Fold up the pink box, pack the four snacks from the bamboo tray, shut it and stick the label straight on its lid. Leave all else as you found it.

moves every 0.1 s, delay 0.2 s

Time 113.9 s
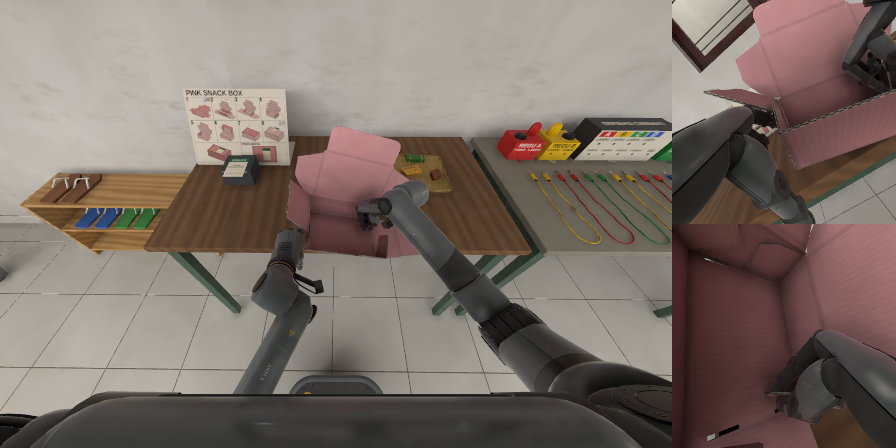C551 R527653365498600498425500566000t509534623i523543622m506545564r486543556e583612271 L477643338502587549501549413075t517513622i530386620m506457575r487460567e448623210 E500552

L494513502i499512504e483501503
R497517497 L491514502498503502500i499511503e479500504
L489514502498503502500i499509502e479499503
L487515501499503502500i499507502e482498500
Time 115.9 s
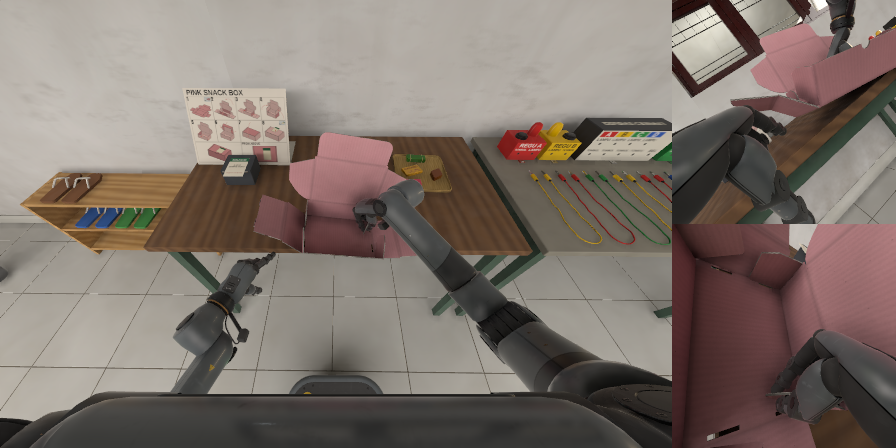C551 R526654365502600499423502564000t508532623i523543622m506545564r486543555e583612272 L449657323524576560472565429070t517513622i529396624m506457575r487460567e422612197 E500552

L499501497
L501502502500500500500
hold
hold
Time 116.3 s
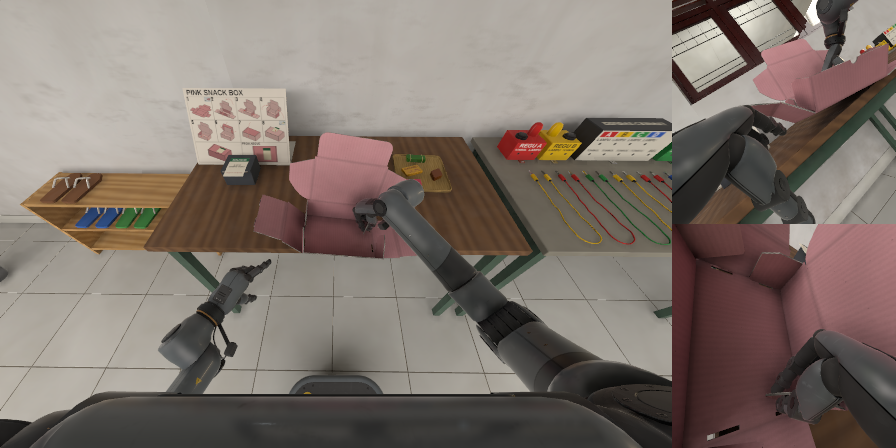C551 R526654365502600499423502564000t508532623i523543622m506545564r486543555e583612272 L448656318527575561469567432070t517513622i529397624m506457575r487460567e420608192 E500552

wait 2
L500502503
L501502505
hold
L501502503
hold
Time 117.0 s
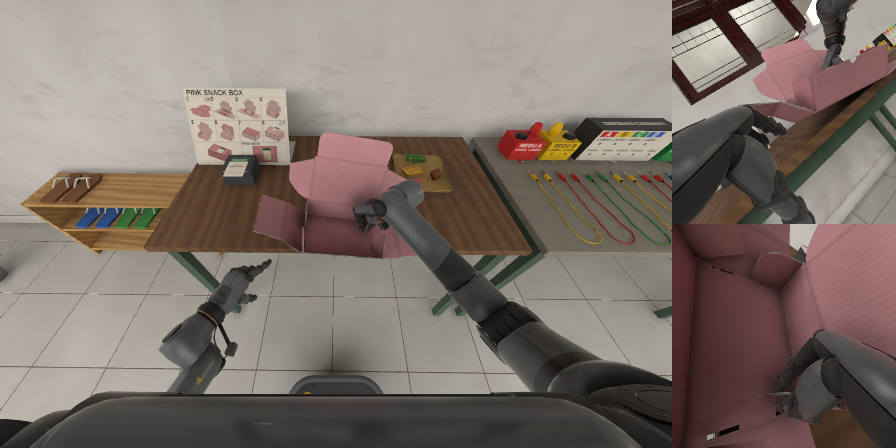C551 R526654365502600499423502564000t508532623i523543622m506545564r486543555e583612272 L448656318527574561469567432070t517513622i529397624m506457575r487460567e420608192 E500552

hold
R502518498495501502500
R502518498495501501500
R501518498495501499500
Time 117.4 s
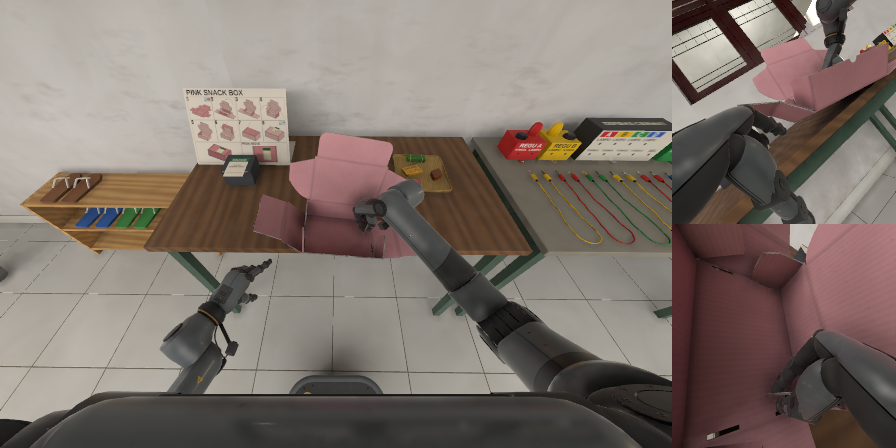C551 R526654365502600499423502564000t508532623i523543622m506545564r486543555e583612272 L448657318527574561469567432070t517513622i529397624m506457575r487460567e420609192 E500552

R501519498495501497500
R500519498495501496500
R501519498495501496500
R501519498495501495500
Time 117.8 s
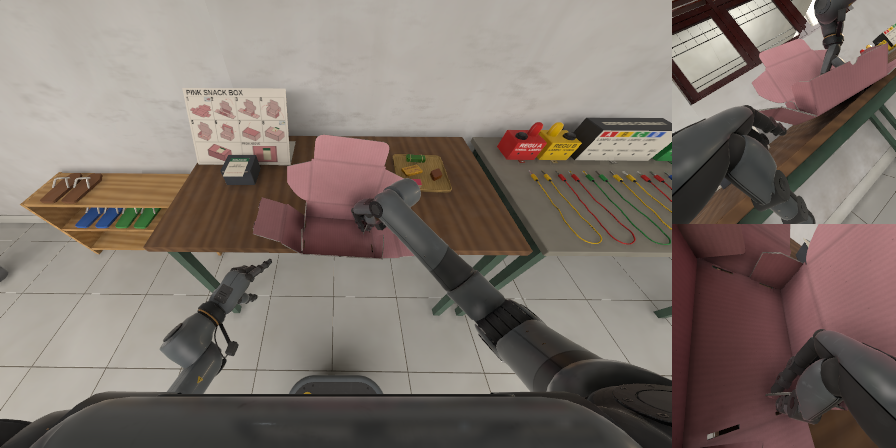C551 R526654365508600499423506564000t508532623i523543622m506545564r486543555e582612273 L448657318527574561469567432070t517513622i529397624m506457575r487460567e420609192 E500552

R501519498495501495500
R502518498495502496500
R503518498495502497500
R504517498495501498500
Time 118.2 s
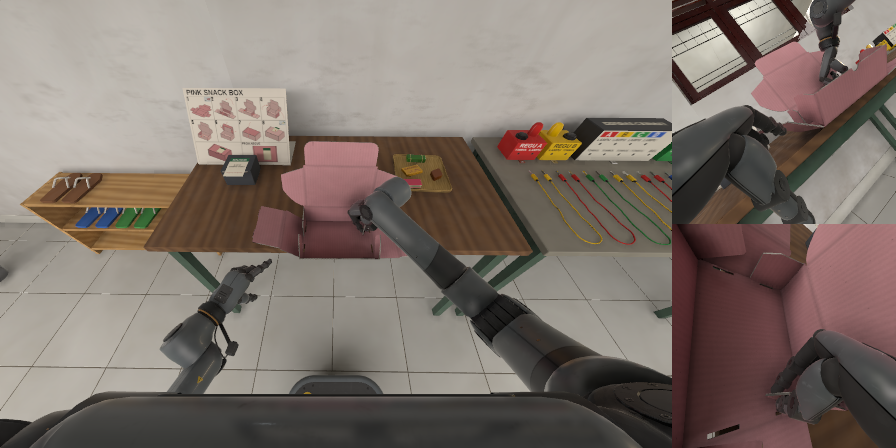C551 R525655364519598499425515564000t508532623i523543622m506545564r486543555e580611275 L448657318527574561469567432070t517513622i529397624m506457575r487460567e420609192 E500552

hold
R503517498
hold
hold
